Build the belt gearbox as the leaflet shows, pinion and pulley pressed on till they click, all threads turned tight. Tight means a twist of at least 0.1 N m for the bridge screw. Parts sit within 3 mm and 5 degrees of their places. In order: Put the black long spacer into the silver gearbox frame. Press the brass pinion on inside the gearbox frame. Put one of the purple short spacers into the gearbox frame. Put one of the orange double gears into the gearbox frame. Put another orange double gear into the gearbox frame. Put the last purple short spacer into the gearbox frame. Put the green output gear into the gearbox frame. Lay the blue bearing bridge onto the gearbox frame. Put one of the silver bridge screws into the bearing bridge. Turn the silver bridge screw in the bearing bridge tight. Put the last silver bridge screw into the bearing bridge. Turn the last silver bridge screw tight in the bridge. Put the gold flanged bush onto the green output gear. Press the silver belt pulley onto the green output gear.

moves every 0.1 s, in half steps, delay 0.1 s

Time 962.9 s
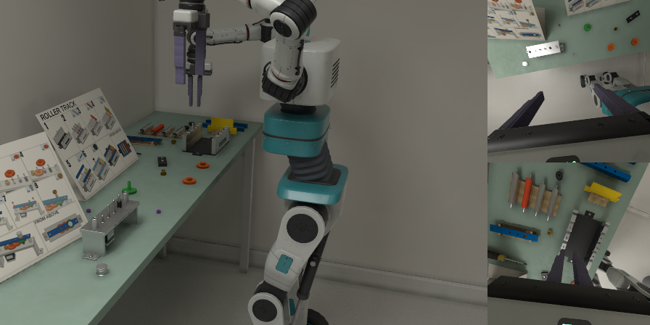C520 R455642802500600500600500494020e528568822 L468579617500600500527500596128e530532579

hold
Le494506493
hold
hold
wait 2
Le493506495
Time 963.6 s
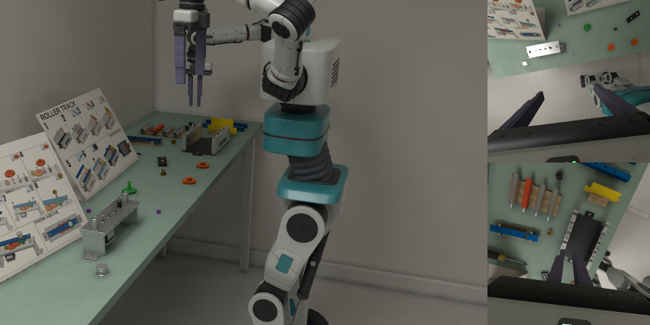C520 R455642802500600500600500494020e527568822 L469579618500600500527500596128e529533578

hold
hold
hold
hold
hold
Le514484514
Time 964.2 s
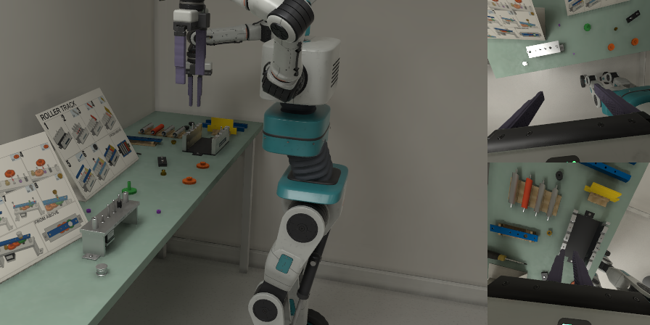C520 R455642802500600500600500494020e527568822 L469579618500600500527500596128e528534578

Le527470525
Le522476521
hold
hold
hold
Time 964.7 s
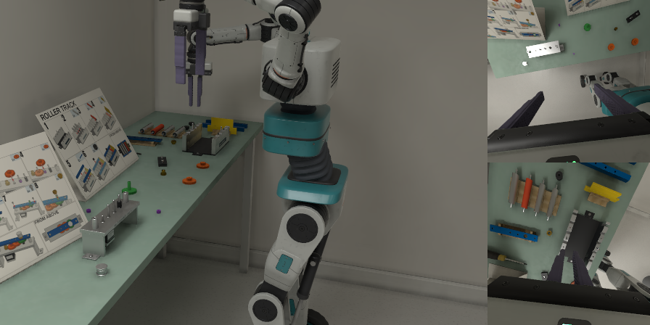C520 R455642802500600500600500494020e528568822 L469579618500600500527500596128e532529581

hold
Le494506493
hold
hold
hold
